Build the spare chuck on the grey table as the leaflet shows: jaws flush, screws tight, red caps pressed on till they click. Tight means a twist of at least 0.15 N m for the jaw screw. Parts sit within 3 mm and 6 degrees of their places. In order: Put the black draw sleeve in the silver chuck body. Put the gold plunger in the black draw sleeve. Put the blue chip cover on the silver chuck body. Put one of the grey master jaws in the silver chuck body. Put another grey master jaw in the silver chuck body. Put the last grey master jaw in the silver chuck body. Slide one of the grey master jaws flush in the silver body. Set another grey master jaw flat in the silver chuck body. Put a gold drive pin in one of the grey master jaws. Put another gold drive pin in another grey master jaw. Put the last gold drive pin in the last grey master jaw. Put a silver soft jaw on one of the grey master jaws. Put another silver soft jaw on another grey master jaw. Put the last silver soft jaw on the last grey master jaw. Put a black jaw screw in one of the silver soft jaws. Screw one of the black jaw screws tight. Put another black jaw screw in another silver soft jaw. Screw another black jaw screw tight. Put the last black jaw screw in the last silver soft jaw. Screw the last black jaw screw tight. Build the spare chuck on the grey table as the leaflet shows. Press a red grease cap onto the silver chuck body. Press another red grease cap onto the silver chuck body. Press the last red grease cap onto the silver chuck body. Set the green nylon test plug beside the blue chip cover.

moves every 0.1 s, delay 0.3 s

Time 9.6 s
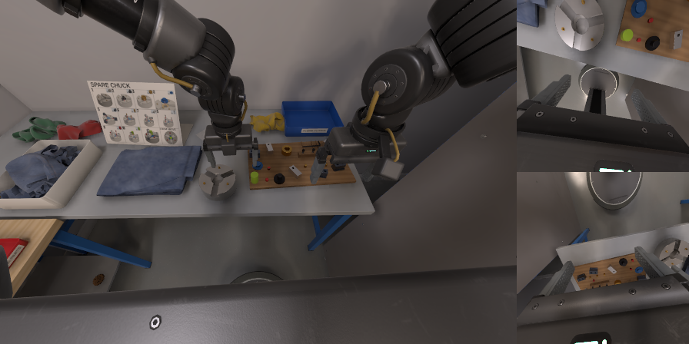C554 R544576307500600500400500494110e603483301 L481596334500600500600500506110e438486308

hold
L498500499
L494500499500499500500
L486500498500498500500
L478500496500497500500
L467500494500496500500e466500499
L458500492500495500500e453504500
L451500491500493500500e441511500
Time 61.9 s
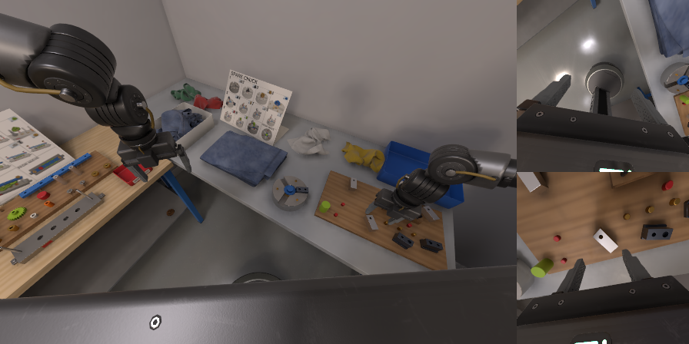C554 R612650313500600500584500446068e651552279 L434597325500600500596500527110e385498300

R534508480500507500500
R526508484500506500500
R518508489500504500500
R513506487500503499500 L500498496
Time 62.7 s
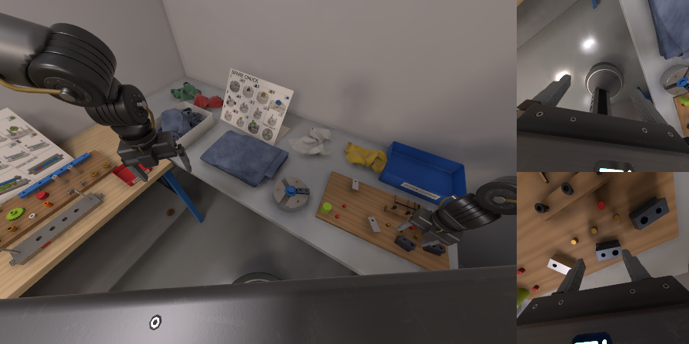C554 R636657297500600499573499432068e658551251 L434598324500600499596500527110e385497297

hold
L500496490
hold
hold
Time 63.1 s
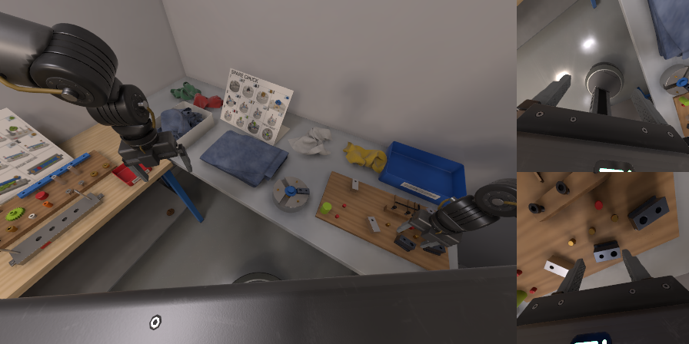C554 R637658297500600499573499431068e658551251 L434598324500600499596500527110e386497297

R503502487
R504507484502501500500
R504510483
R500497492501500500500 B500500500
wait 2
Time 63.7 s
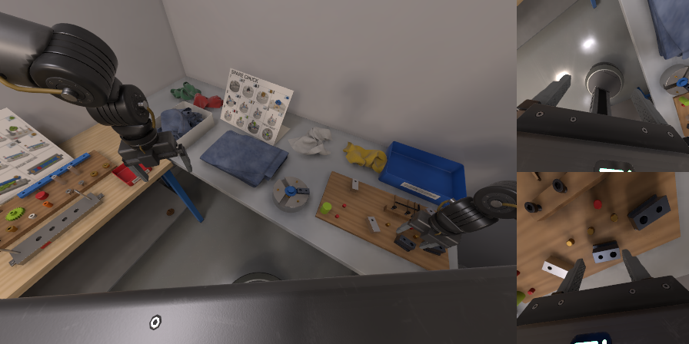C554 R637660296500600500573500432068e658551251 L434598324500600499596500527110e386497297

hold
R504499493
R501499495501500500500
R499499498
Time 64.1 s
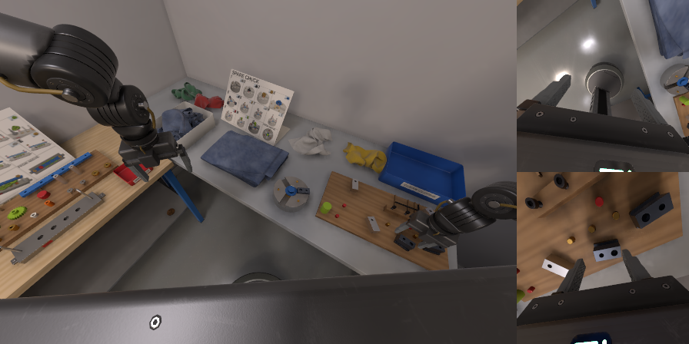C554 R636659297500600500573500432068e658551252 L434598325500600499596500527110e386498298

R498499500
R498499502
R498500503
R499500503
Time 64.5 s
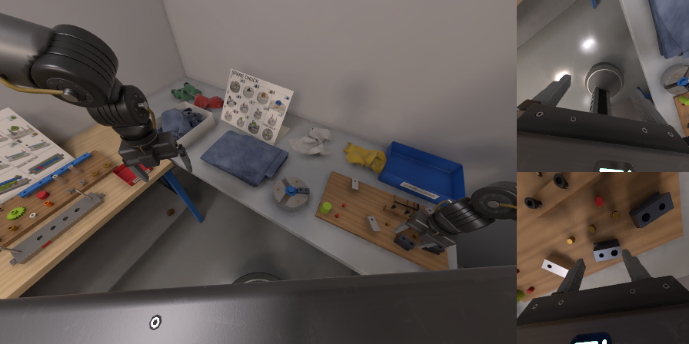C554 R636659298500600501573500432068e658551254 L434598325501600499596500527110e386498299

R503501499 L501498500 B500500500
R502501498e500497499 L500496500e499496499
Re499493503 L500491499e500491500
Re498490508 L500485497e500486501
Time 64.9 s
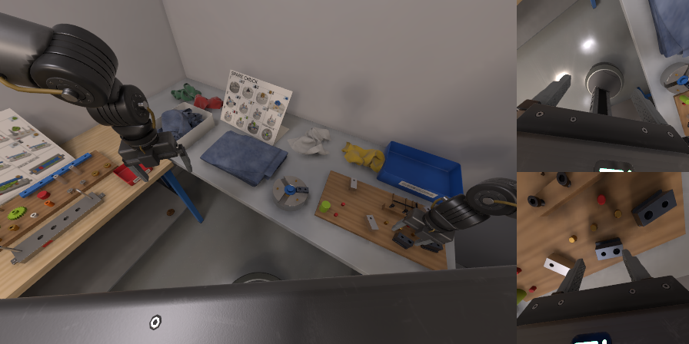C554 R634659301500600501573501432068e657552258 L434597325500600500596500527110e385498300

Re498488510 L499483498e499484500
Re498488511 L499483500e499483500
Re498488510 L499484501e500483500
Re498490508 L500486501e500484500
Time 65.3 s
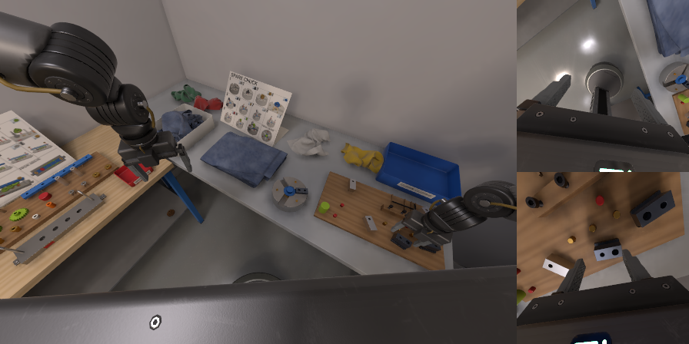C554 R635663300500600501573501432068e657553259 L434597325500600500596500527110e385497300

R500499500e498493506 L500488499e501488500
R501499498e499495502 L501492499e501493500
hold
hold
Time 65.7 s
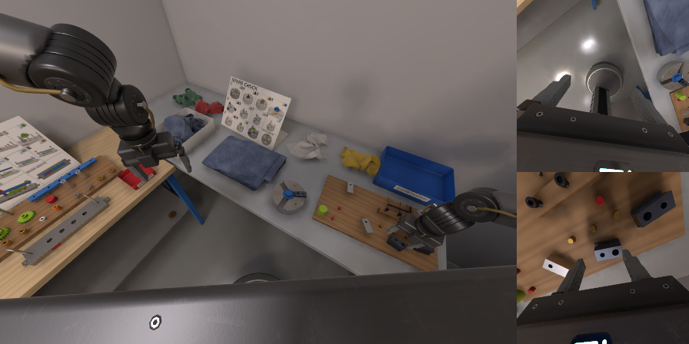C554 R635670300500600501573501432068e656555263 L434597325500600500596500527110e385498300

hold
hold
hold
R500499498 B501500501
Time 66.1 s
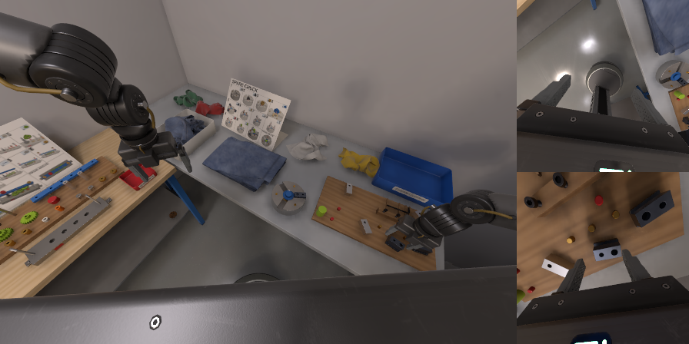C554 R635671300500600501573501432068e656555264 L434597325500600500596500527110e385497300

R501499495 L499499499 B502500503
R502500491500501500500 L497500499500499500500 B505500506
R503500488 L495500498 B508500510
R503500485500501500500 L494501498500499500500 B510500513
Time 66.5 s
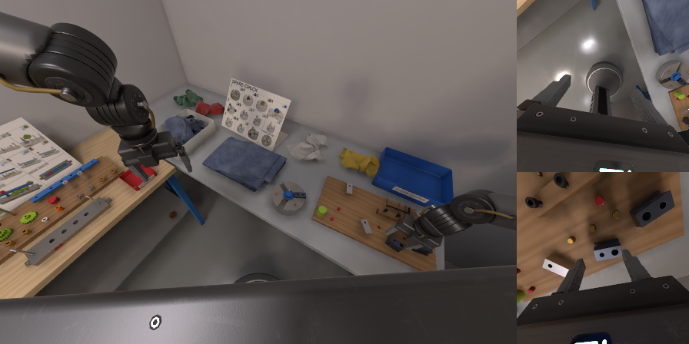C554 R635671300500600501573501432068e656555263 L434597325500600500596500527110e385497300

R504500481500501500500 L494501497500498500500 B512500516
R506500476500502500500 L494500497 B514500518
R507499472500503500500 L495499497500499500500 B515500519
R508500470500503500500 L497500498 B515500520
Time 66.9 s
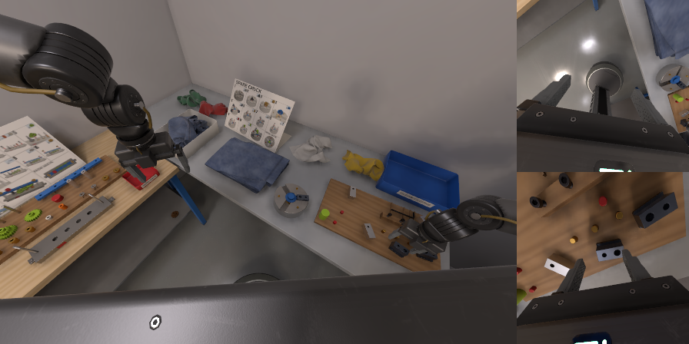C554 R636671295500600501573501431068e656554260 L432597324500600500596500528110e384498299

R508500469500503500500 B515500519
R508500470500504500500 B515500518
R508499471500504500500 B513500516
R507500473500503500500 L502500501 B511500514
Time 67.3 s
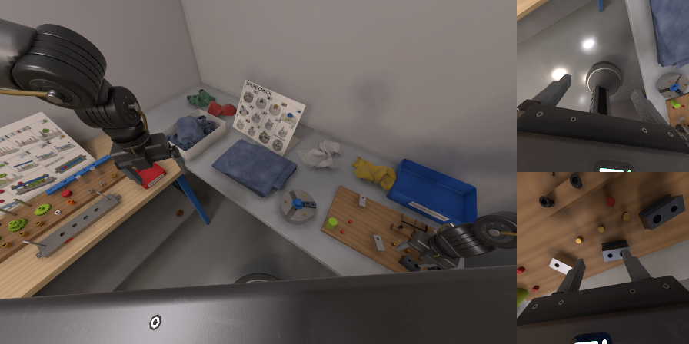C554 R639671284500600501570501429068e658552251 L431597323500600500595500530110e382498298

R505500476500503500500 L503499501 B509500511
R504499480 L504499502500501500500 B506500507
R504499485500502500500 L505499503500502500500 B503500504
R504500489500502500500 L506500503
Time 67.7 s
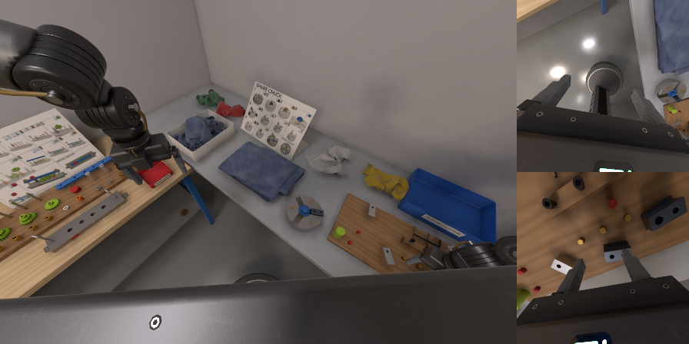C554 R643671271500600501566500425068e659548241 L431597323500600500595500530110e382498298

R503500491 L506500502500501500500
R501500494500501500500 L505500502500501500500
hold
R500500499
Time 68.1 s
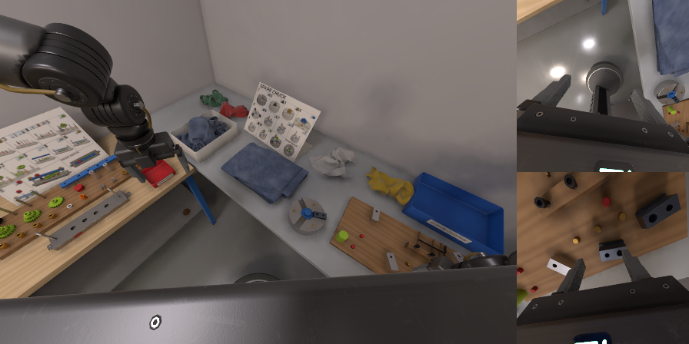C554 R644671265500600501564500423068e658546238 L433597325500600500596500528110e385498300

hold
hold
hold
R501498499500500500460
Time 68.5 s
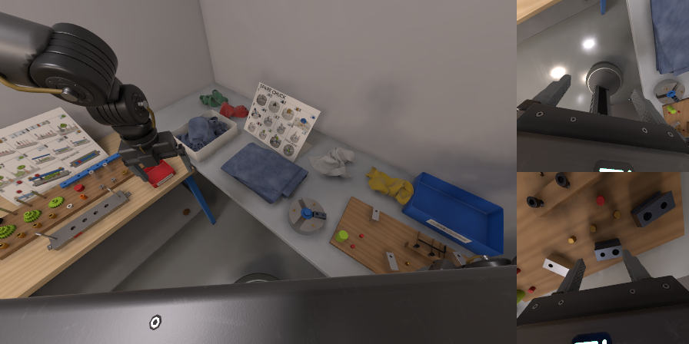C554 R644671264501600501563500422068e658546237 L434597325500600500596500528110e385498300

R501496498499500501477
R502495498
R503494498500501500500
R503494497500501500510
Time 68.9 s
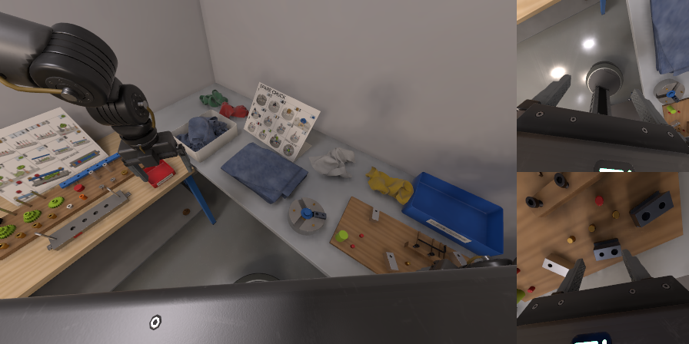C554 R644670263500600500563500422068e658546236 L434597325500600500596500528110e385498300

R503495497
R502497497
R502500498
R501503499500500500490
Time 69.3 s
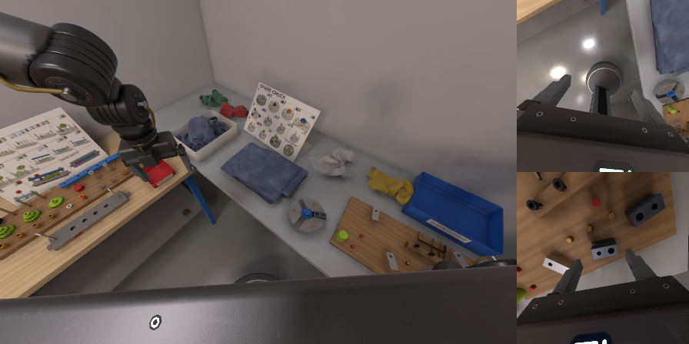C554 R646668263500600500562500422078e658545234 L434597325500600500596500528110e385498300

R500504500
R500503500
hold
hold
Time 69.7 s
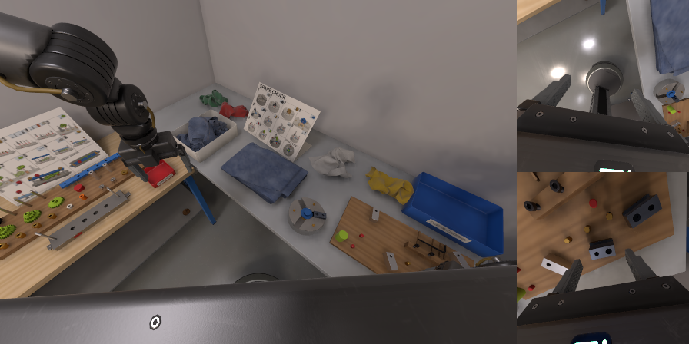C554 R646669262500600500562500422073e658544234 L434597325500600500596500528110e385498300

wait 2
R500505500
R500511500500501499500
R500514501
R500514501
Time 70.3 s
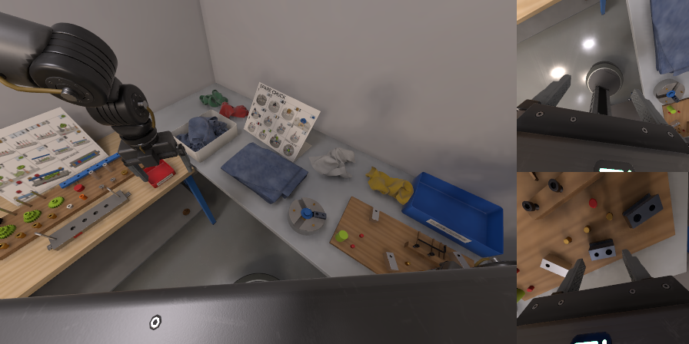C554 R646669262500600500562500422068e658545235 L434597325500600500596500528110e385498300

R500512500
R499510499
R499506500
hold
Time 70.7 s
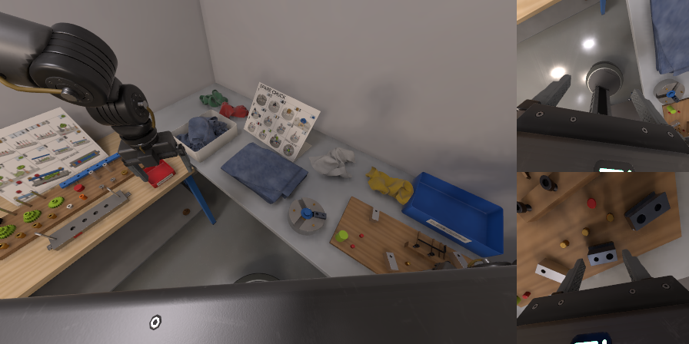C554 R646675262500600500562500421068e658548241 L434597325500600500596500528110e385498300

hold
R500499499500500500460
R500500499500500500460
R500500500500500500460
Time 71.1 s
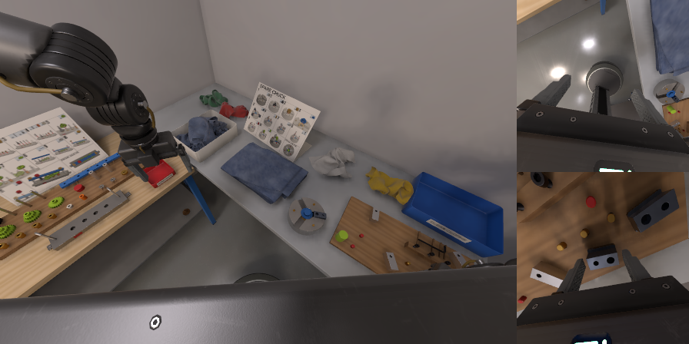C554 R646677262501600500562500421068e658549242 L434597325500600500596500528110e385498300

R500500500500500500460
R500500500500500500490
R500500500500500500490
R500500500500500500490
